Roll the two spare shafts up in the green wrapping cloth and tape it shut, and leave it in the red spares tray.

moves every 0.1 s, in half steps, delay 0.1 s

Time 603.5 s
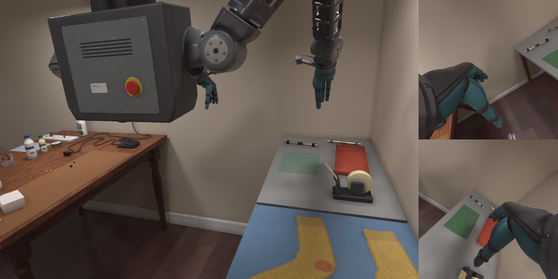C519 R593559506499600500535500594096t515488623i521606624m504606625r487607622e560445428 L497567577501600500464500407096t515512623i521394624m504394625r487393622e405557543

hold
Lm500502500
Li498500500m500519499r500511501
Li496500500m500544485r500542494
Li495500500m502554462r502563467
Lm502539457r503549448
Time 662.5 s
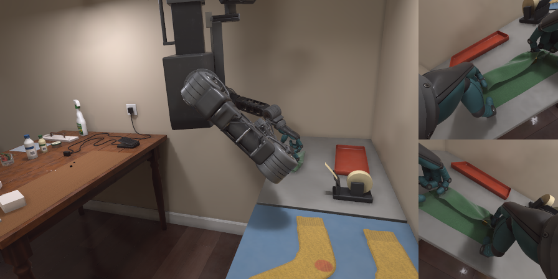C519 R573638547505598517596500471020t517524606i516574607m507544574r490540566e543593455 L590638584492599485409500542017t517475606i517431608m506456574r490459566e514576672

R483486504504500509500i500496500 L484486506505500510500
R480472501502502508500 L484470514504498509500
R477474499501508506500 L484472518501492506500
R476486501501514503500 L483486520502486501500
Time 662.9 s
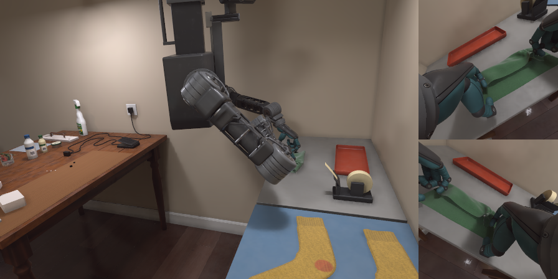C519 R569635548498598519595508470018t517524606i517570607m507544574r490540566e543593455 L587636586485598488410492542017t517475606i517431608m506456574r490459566e515574673

R483494501500510500500 L485496512500490500500
hold
hold
hold
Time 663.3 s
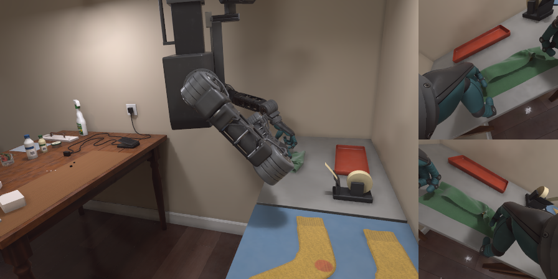C519 R566633548498598520593509464018t517524606i517570607m507544574r490540566e542595457 L584634588486598487407491536017t517475606i517431608m506456574r490459566e512572675

hold
hold
R500500500
hold
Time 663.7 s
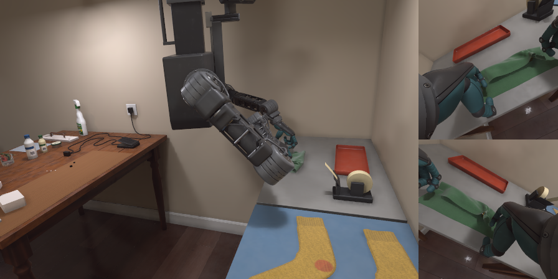C519 R566633548498598520593509464018t517524606i517570607m507544574r490540566e542595457 L584634588486598487407491536017t517475606i517431608m506456574r490459566e512572675

R506502509 L501506498500498500500
R519506519 L502514497
R521518518 L502524497500498500500
R512532508e500502507 L503532499
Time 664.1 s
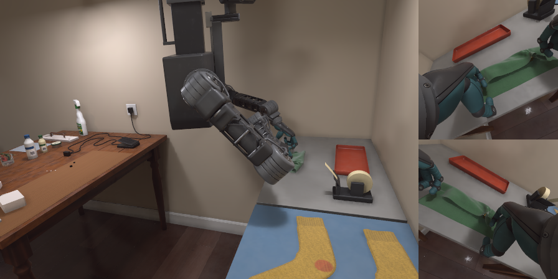C519 R568634550498598519593509464018t517524606i517570607m507544574r490540566e542595459 L584635588486598487407491535017t517475606i517431608m506456574r490459566e512573674

R501536498e497502498 L500532500
R498526496 L498524499
R498514499 L500512500
hold
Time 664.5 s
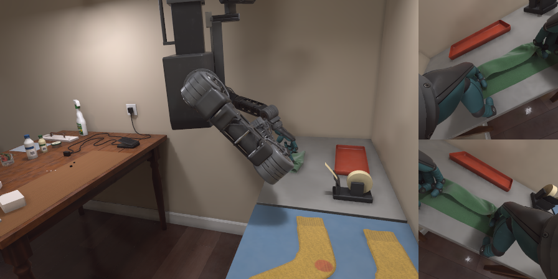C519 R569640551498598519593509464018t517524606i517570607m507544574r490540566e542595459 L585641588486598487407491535017t517475606i517431608m506456574r490459566e512575673

hold
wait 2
R501498491i500500501
R502498482
R499498476
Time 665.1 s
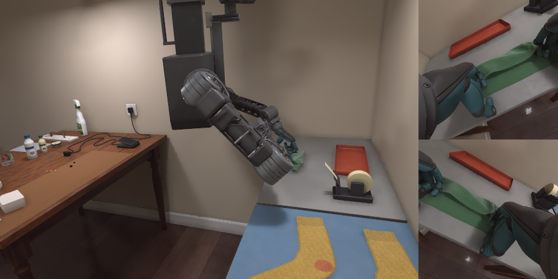C519 R569640550498598520593509464018t517524606i517570608m507544574r490540566e541596458 L585642588486598487407491535017t517475606i517431608m506456574r490459566e512575673

R496498473
R496498473
R496496473
R495484482i500500499
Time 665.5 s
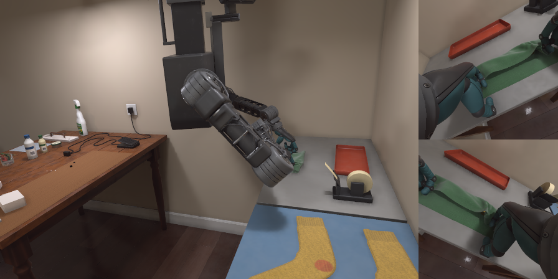C519 R569640546498598520593509464017t517524606i517570608m507544574r490540566e540595453 L585642588486598487407491535017t517475606i517431608m506456574r490459566e512575673

R491470492
R490468508e514492511
R491476518497500501500e515498521
R493488515e509502520
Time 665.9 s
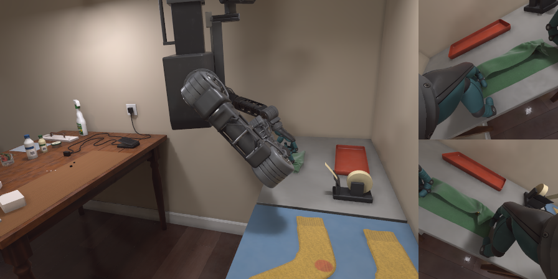C519 R567636542498598520593509464017t517524606i517569607m507544574r490540566e540593451 L585642588486598487407491535017t517475606i517431608m506456574r490459566e512575673

R496496507
hold
hold
hold
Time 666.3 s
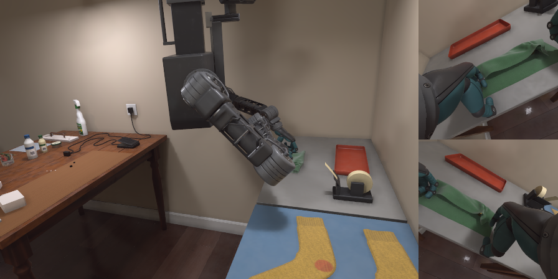C519 R566634545498598518593509464017t517524606i517570607m507544574r490540566e541594454 L585642588486598487407491535017t517475606i517431608m506456574r490459566e512575673

hold
R515496510499492487500t499495500i499506500
R533492519497484475500t498492500i499508500
R540492523497482467500
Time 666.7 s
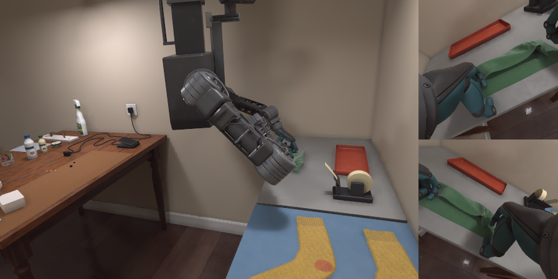C519 R568633546503598518595503468022t517521606i517573607m507544574r490540566e542593454 L585642588486598487407491535017t517475606i517431608m506456574r490459566e512575673

R540498523497482467500
R542510524494488468500t500499500e517490518
R545520522493496470500e516494527
R542524513496500481500
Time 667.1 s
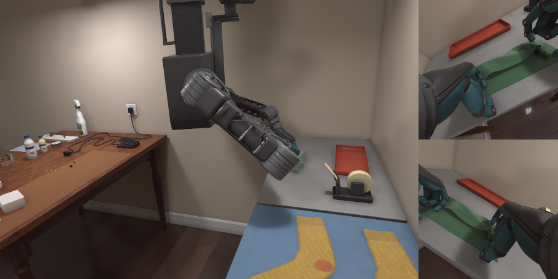C519 R578634551524596515595479478029t516517607i516577607m507544574r490540566e546591457 L585642588486598487407491535017t517475606i517431608m506456574r490459566e512575673

R538522500500500493500
R533514490
R526506486
R512502481
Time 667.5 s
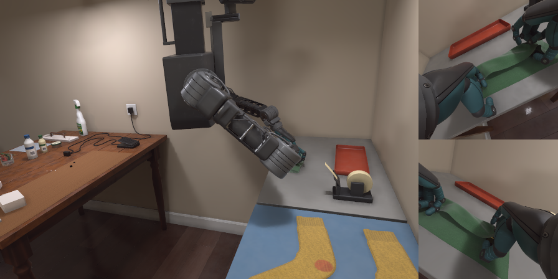C519 R586637551530594515594474478029t516517607i516577607m507544574r490540566e547590459 L585642588486598487407491535017t517475606i517431608m506456574r490459566e512575673

R497500475
R491500470
R489500469e495492471
R489500469e495490471
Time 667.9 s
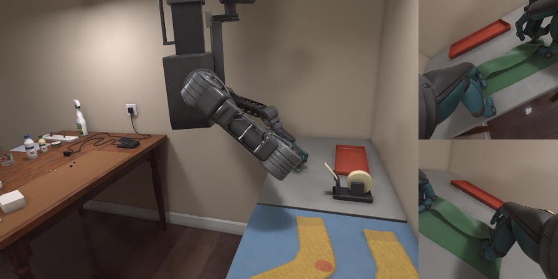C519 R586637546530594515594474478029t516517607i516577607m507544574r490540566e546589454 L585642588486598487407491535017t517475606i517431608m506456574r490459566e512575673

R487500468e492492469
R485500467e487494468
R483500468e486494470
R477496476e489496476
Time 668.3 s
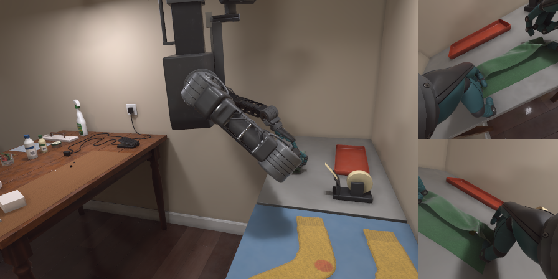C519 R583637539530594515594474478029t516517607i516577607m507544574r490540566e544588447 L585642588486598487407491535017t517475606i517431608m506456574r490459566e512576673

R471494486t501505499i501495500e491500487
R466488502501504506500e497504501
R466486512503506514500t501505500i501495500
R473486521505510525500i500496500
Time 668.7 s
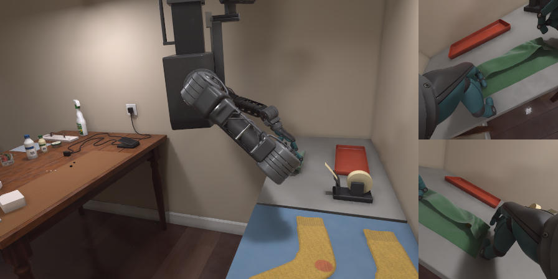C519 R576636537528595515594476476022t516521606i517573607m507544574r490540566e542587444 L585642588486598487407491535017t517475606i517431608m506456574r490459566e512575673

R475488524506512532500
R475488524506514535500t500501500
R477490525506514532500
R478496526505510525500t500501499i500498499m500500499r500500499
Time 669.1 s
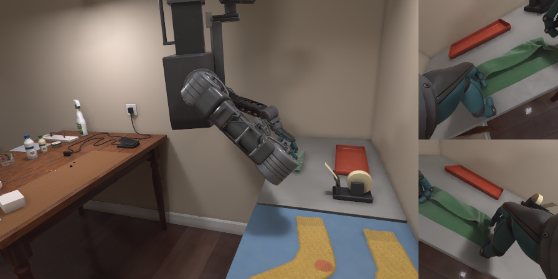C519 R571633541510598518595496468019t517523606i517570607m507544574r490540566e542591449 L585642588486598487407491535017t517475606i517431608m506456574r490459566e512575673

R481500526502506515500t500501500i500500501m499500500r500501500
R488502516500502507500t500502500i500497500m500500499r500500499
Rt500500501i500501500m500500501r500500501
Ri500501500
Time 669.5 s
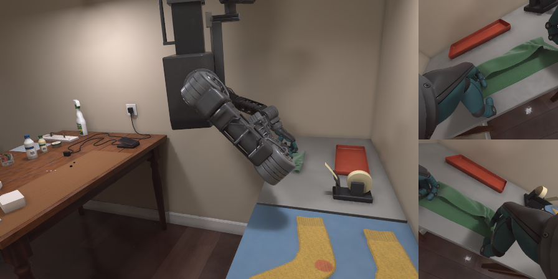C519 R566633546498598519593509464016t517525606i517568608m506543574r490540565e542594455 L585642588486598487407491535017t517475606i517431608m506456574r490459566e512575673

hold
hold
R523498505e511490502
R542500508e517486506
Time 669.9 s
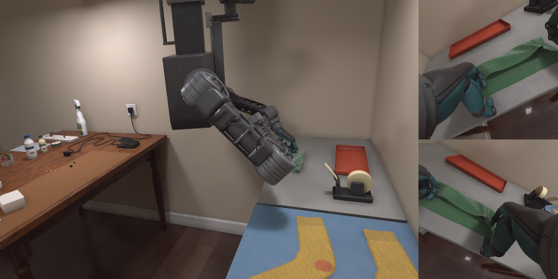C519 R567633546498598519593509464017t517524607i517570608m506544575r490540566e542594455 L585642588486598487407491535017t517475606i517431608m506456574r490459566e512575673

R538506510
R518516509
R500522507
R491524506
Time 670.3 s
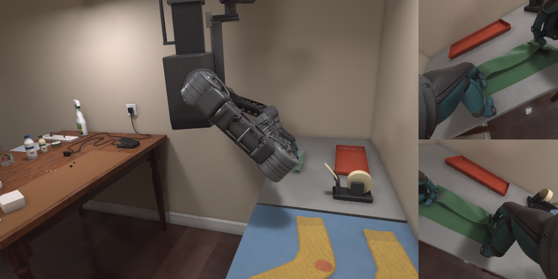C519 R573635548498598519593509464018t517524607i517570608m506544575r490540566e544592457 L585642588486598487407491535017t517475606i517431608m506456574r490459566e512575673

R486520503501498498500 L500500500
R481516500
R478510493500498500500
R478506490
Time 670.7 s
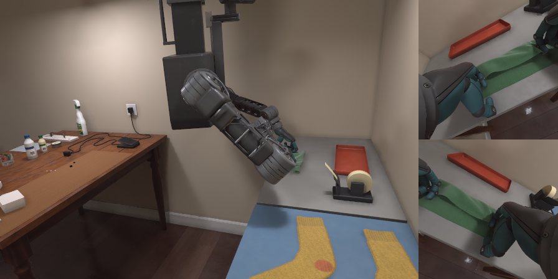C519 R570639548499598520593508465018t517524607i517570608m506544575r490540566e542594457 L585642588486598487407491535017t517475606i517431608m506456574r490459566e512575673

R485508493
R495510497
R498508499
hold
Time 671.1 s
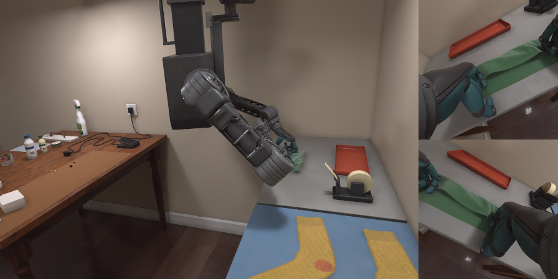C519 R568641547498598520593509465018t517524607i517570608m506544575r490540566e541595455 L585642588486598487407491535017t517475606i517431608m506456574r490459566e512575673

hold
R500500500
hold
L500502500
R500502500
R500504500 L500504500
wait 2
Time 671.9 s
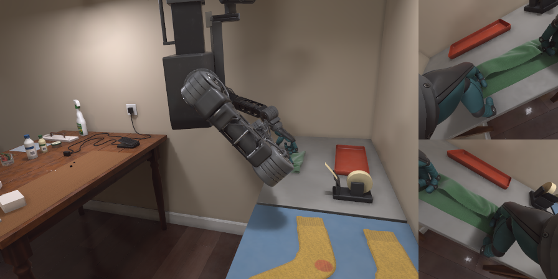C519 R568641547498598520593509465017t517524607i517569607m506544575r490540566e541595455 L585642588486598487407491535017t517475606i517431608m506456574r490459566e512575673

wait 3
Li500499500
hold
Li500498501
Ri499501501
hold
L498504499
hold
hold
R491504504 L491502504i499498502
R476504508i499501501 L475502510
R460502515 L461504513
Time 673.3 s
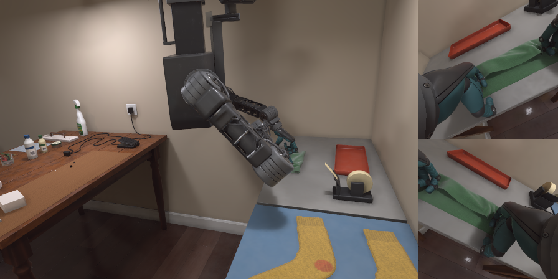C519 R567641547499598519593508465018t517524607i517570607m506544575r490540566e540595455 L584642588486598486407492535017t517475606i517430607m506456574r490459566e512575673

R453504518 L454504516
R454504516501498503500i500499501 L454504516
R455504514 L454504516i500501500
R459504512 L460504515
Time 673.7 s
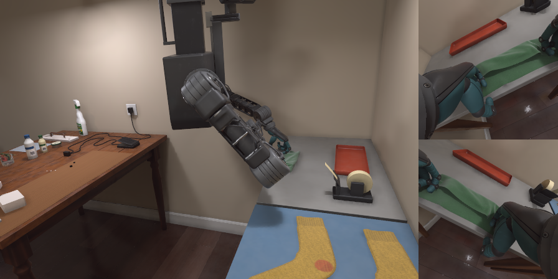C519 R560641550498598520594509466018t517524607i517571608m506544575r490540566e539598458 L577642591487598487407492535018t517475606i517429608m506456574r490459566e507570677

R464502512 L466504512
R476502508i500499500 L477502507
Li500501500
hold
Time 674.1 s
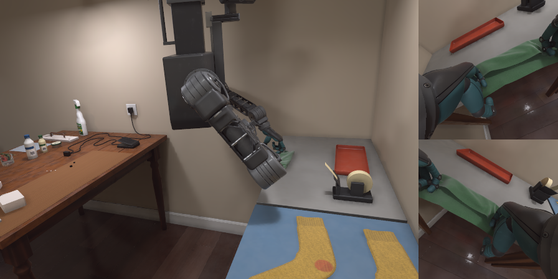C519 R553641553498598520594509466018t517524607i517570608m506544575r490540566e537600461 L570642593486598487407492535018t517476606i517430608m506456574r490459566e504565680

L497502501
Li500501500
R497502501498500496500t500499499i500501500 L497502501499500497500t500502500i499500500
R496498500494500484500 L496498502495500485500
R493496500489500472500t500499500i499501500 L494496501491500473500i499499501
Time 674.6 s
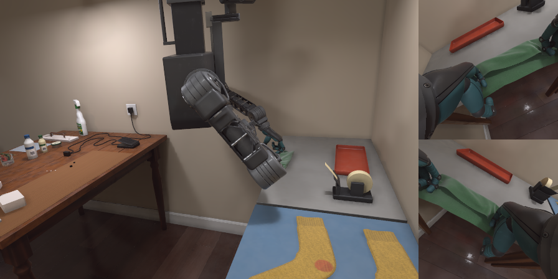C519 R553641552499598519594508466018t517524607i517570608m506544575r490540566e537600461 L570642593487598486407492535018t517476606i517430608m506456574r490459566e503564680

R493498500487500465500i500501500e512498529 L494498501487500465500i500499500
R495502497486502463500 L498502499485500464500
R499506494488500464500e484516521 L498504499485502464500
R496510495487500465500e449538510 L499508497486502463500
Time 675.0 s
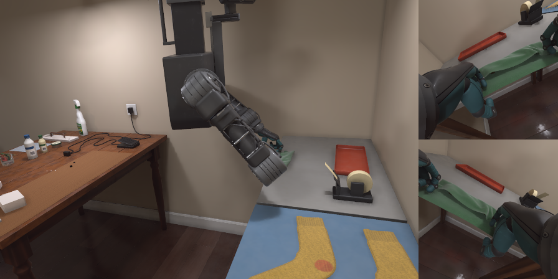C519 R552641552521597510593483466019t517523607i517571608m506544575r490540566e539600467 L570642593509597478407516534020t517478606i517429608m506456574r490459566e498561682

R493512493487500465500e437542505 L497510498488500464500
R493512493488500466500e445534505 L498510496487500465500
R498510496491500473500e463522505 L501508498489500472500e418558469
R499506497492500479500e475514505 L501506498492500479500e413560458
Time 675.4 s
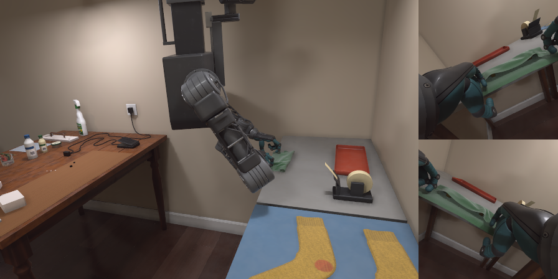C519 R552642550545589502585458469019t517523607i517571608m506544575r490540566e528608468 L570643593532589469415542532020t517478606i517429608m506456574r490459566e486567680

R499504497494500484500 L503502499493500481500e405564444
R499506497494500484500e483508504 L503502499492500483500e386576415
R503506495495500485500 L507504500495500485500e380588380
R507506493496500488500e489504495 L513508499499500487500
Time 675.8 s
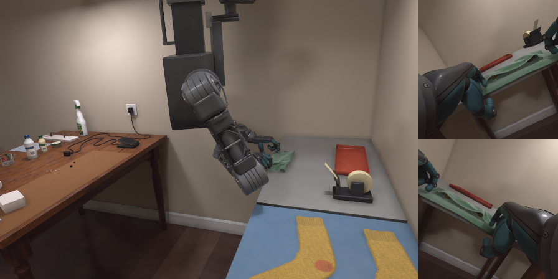C519 R553643550555583498579447471019t517523607i517571608m506544575r490540566e524610469 L571644592543583465421554530020t517478606i517429608m506456574r490459566e466581668

R518504490496500488500e491502492 L517506496498498489500
R525500487e487502487 L521502492e475548408
R527496491e484504480 L527494491e516520486
R521484497e479506482 L522482495e526502526
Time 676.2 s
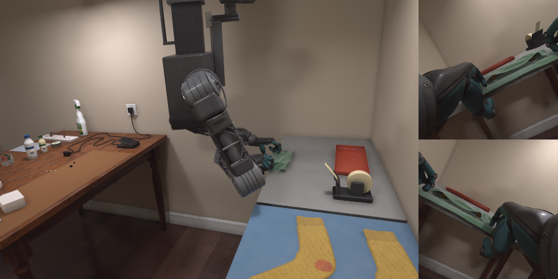C519 R556644547563578495574438473019t517523607i517571608m506544575r490540566e521611468 L574645591550578463426561528020t517478606i517429608m506456574r490459566e450597640

R511472498t500505500i500495500e477508488 L510472495t501496500i501505500e511496519
R501474498e478506493 L500476496t501495500e499498502
R501486498i501495500e482506495 L499486497t499500500i501505500e496500495
Ri501495500 L503494499t499501500i500505500e499500497
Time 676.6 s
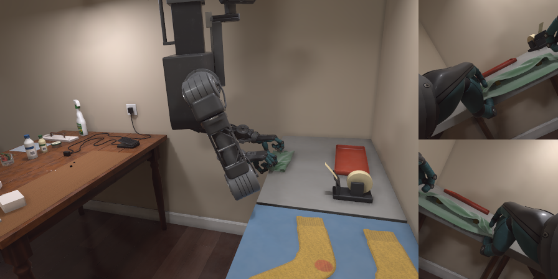C519 R559640547563578495574439473014t517526607i517568608m506544575r490540566e517612465 L577641590550578463426561528017t517476607i518433608m506456574r490459566e453597643

Rt501501500i501495500 L504496500i500505500e501502498
Rt501502500i501495500 Li500505500e502502501
Rt500503500i500495500 Li501505500
R500498500t500504500i500495500 Li501505500
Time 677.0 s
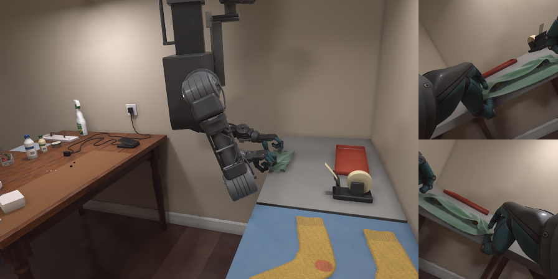C519 R559639547563578495574438473009t518529607i518562608m506544575r490540566e516613465 L577640590550578463426561528015t517478607i518438608m506456574r490459566e452597643

Rt500504500i500495500 Li501505500
Rt500504500i501495500 Li500505500
Rt500503500i501495500 Li500505500
Rt500503499i501495499 Li500505499
